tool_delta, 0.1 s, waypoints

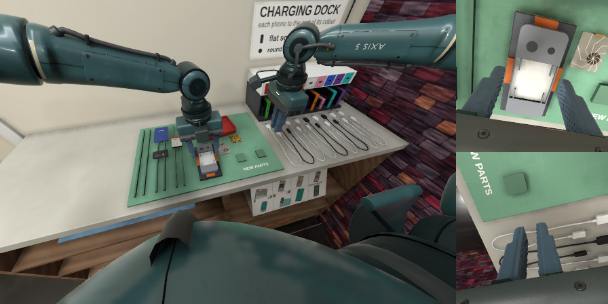R 147 286 370, 0 100 1, -27 -1 96, 12. L -70 339 314, 2 100 0, 97 -2 26, 60. Base. Head -15 47. Camera 394, 0 74 68, 100 0 0

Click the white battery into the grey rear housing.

R500501501 L516486498501501499500 B500500500 E503499
